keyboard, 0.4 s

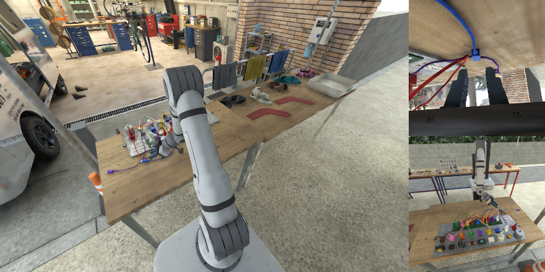R -294 650 519, -78 62 -7, 10 0 -100, 24. Base. Camera 708, 0 70 72, 100 0 0

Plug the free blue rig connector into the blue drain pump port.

> a30 f21 s4 k1 q1
